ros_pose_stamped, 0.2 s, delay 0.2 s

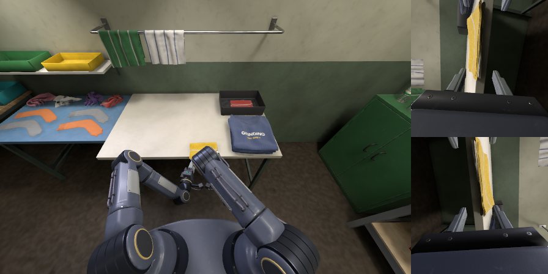R 517 -60 805, 95 24 -19, 19 0 98, 56. L 515 77 806, 96 -21 -18, -19 0 -98, 56. Base. Head 0 49. Camera 52 1 1603, 66 0 -75, 0 -100 0
right_pose: {position: {x: 0.5166, y: -0.0596, z: 0.8055}, orientation: {x: 0.487, y: 0.597, z: 0.513, w: 0.380}}
right_gripper: {position: 0.0560}
left_pose: {position: {x: 0.5148, y: 0.0774, z: 0.8058}, orientation: {x: -0.497, y: 0.588, z: -0.506, w: 0.390}}
left_gripper: {position: 0.0564}
base: {forward: 0.0000, left: 0.0000, turn_left: 0.000}
head: {pan: -0.001, tilt: 0.851}

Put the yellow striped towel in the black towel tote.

right_pose: {position: {x: 0.5187, y: -0.0598, z: 0.8047}, orientation: {x: 0.487, y: 0.595, z: 0.513, w: 0.380}}
left_pose: {position: {x: 0.5170, y: 0.0768, z: 0.8051}, orientation: {x: -0.496, y: 0.588, z: -0.506, w: 0.390}}
base: {forward: -0.0001, left: -0.0002, turn_left: 0.000}
head: {pan: 0.001, tilt: 0.851}
